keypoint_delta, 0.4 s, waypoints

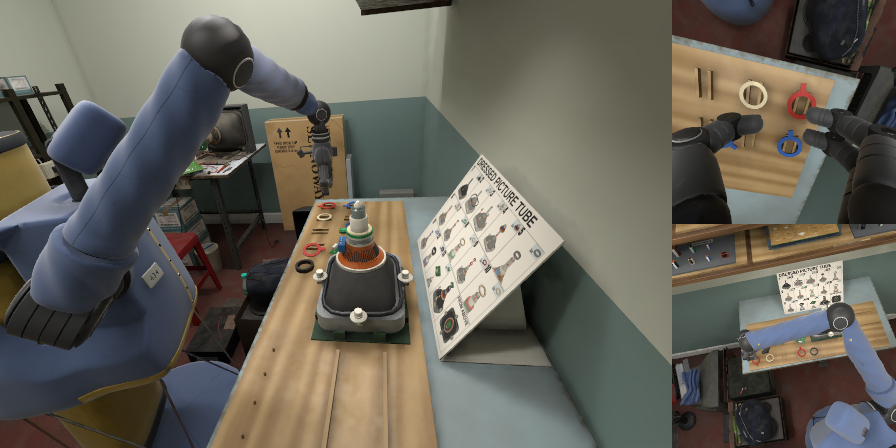R -71 427 1048, -1 100 -1, -2 1 100, 49, tips 0 -37 160, 15 35 161, -15 35 161. Base. Camera 522, -4 48 88, 100 8 0

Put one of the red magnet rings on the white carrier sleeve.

R497540531503501498498499507t500501499i500500500m500500500 B500500500
